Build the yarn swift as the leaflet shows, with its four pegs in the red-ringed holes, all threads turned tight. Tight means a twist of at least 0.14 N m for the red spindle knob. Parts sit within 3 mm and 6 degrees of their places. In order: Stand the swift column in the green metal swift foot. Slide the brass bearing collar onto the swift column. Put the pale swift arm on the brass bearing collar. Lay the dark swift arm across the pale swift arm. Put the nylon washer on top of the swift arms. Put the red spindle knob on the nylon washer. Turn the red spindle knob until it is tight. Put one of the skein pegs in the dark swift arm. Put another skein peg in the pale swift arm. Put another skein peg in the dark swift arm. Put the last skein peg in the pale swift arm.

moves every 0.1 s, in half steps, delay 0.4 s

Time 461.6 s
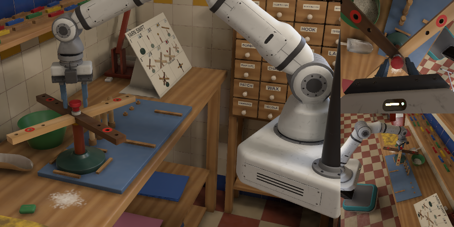C524 R430632561501600500596500530045e515540551

hold
R501500499
hold
R500500500500500500460
R500500500500500500460
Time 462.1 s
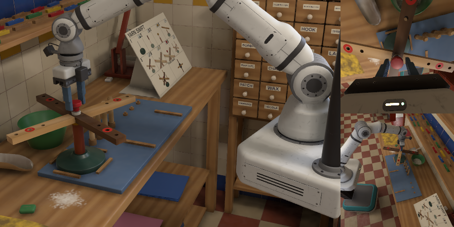C524 R430632561501600500546500589045e515540551

R500500500500500500460
hold
R500498500500500500463
hold
R500500500499508501500
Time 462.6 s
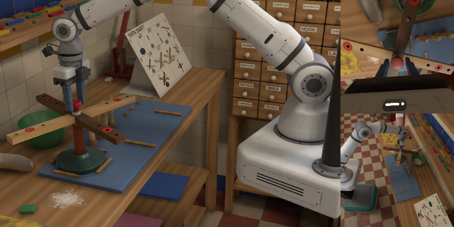C524 R430632561501600500546500589037e515540551

R500500500499544501500
R500500500500586500500
R500500500500606500500
R501500501500610500500
R501500501501610501500
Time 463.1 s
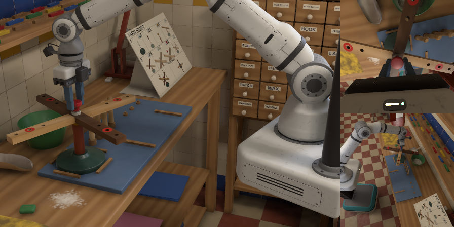C524 R430632561500600500557500582034e515540551

R501500501501610501500
R501500501500610500500
R501500501500610500500
R501500501500610500500
R501500501501610501500
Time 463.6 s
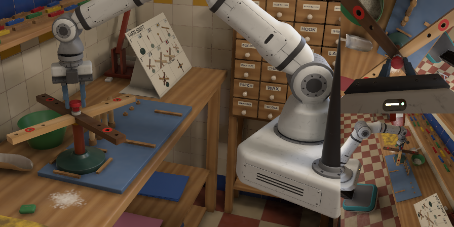C524 R430632561500600500600500498034e515540551

R501500501501610501500
R501500501501610501500
R501500501501612501500
R501500501501612501500
R501500501500610500500
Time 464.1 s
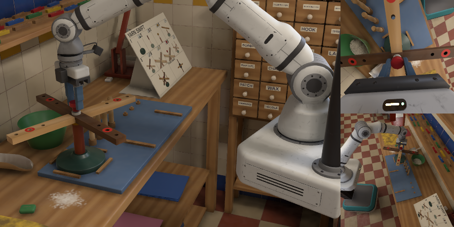C524 R430632561501600500551500414034e515540551

R501500501500610500500
R503500500500610500500
R503500500500610500500
R503500500501610499500
R503500500500610500500
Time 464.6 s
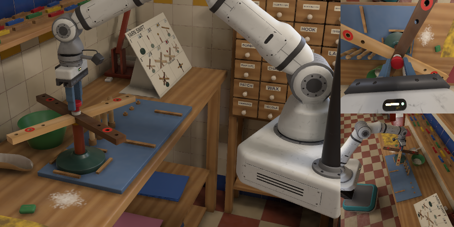C524 R430632561500600500454500411034e515540551

R503500500500610500500
R501500499500610500500
R501500499500610500500
R500500500500610500500
R500500500500610500500
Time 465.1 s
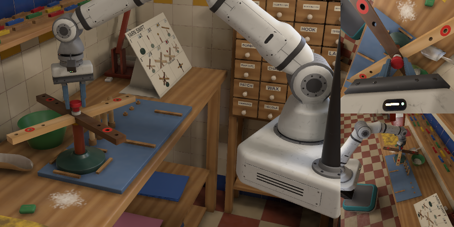C524 R430632561500600500400500491034e516540551

R500500500500610500500
R500500500500610500500
R500500500500604500500
R500500500500566500500
R500500500500526500500
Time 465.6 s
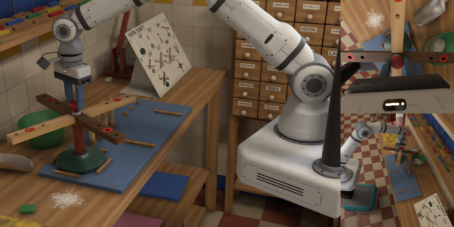C524 R430632561500600500439500579034e515540551

hold
hold
R500500500500498500511
hold
hold
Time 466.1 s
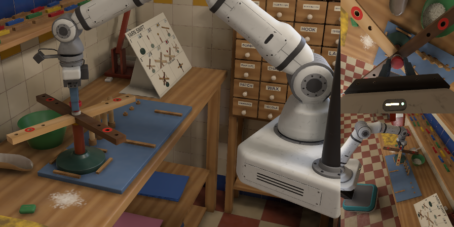C524 R430632561501600500485500599034e515540551

hold
R500498500500494500500
R501498499500456500500
R501500499500414500500
R500500500500394500500
R501500501500390500500
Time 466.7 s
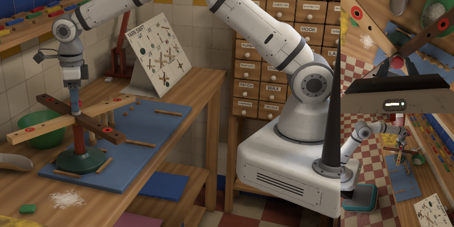C524 R430632561501600500484500599045e515540551

R501498501500390500500
R500498500500390500500
R500500500500390500500
R500500500499390499500
R500500500499390499500
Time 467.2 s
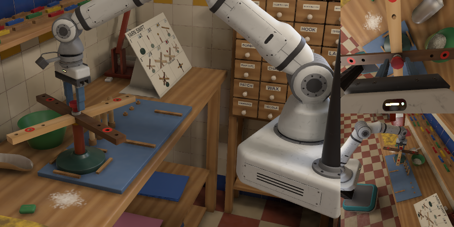C524 R430632561500600500417500556045e516540551

R500500500500390500500
R501500499500390500500
R501498499500390500500
R500498500500390500500
R500500500500390500500
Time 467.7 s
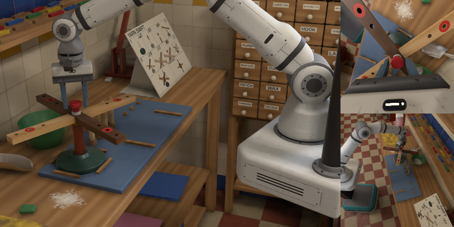C524 R430632561501600500408500460045e515540551

R500500500500388500500
R500500500500388500500
R500500500500390500500
R500500500501390501500
R500500500501390501500
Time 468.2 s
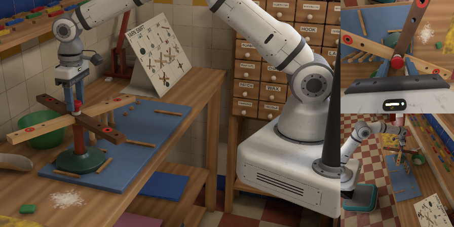C524 R430632561500600500485500401045e515540551

R500498500501390499500
R500498500501390499500
R500500500500390500500
R503500500500390500500
R501500501500390500500
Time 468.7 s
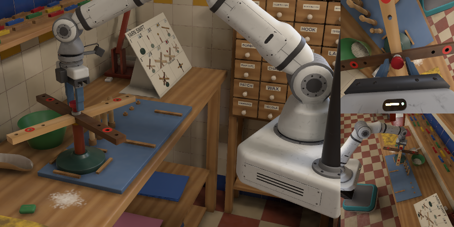C524 R430632561500600500576500435045e515540551

R500500500500390500500
R500500500500390500500
R501498499500390500500
R500498500500396500500
R500500500500434500500
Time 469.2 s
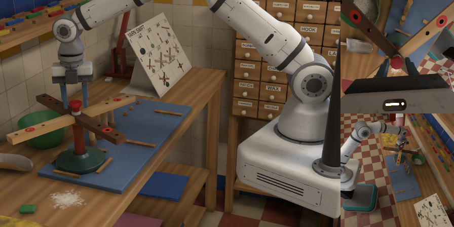C524 R430632561500600500595500530045e515540551

R500500500500476500500
hold
hold
hold
R500500500500500500460
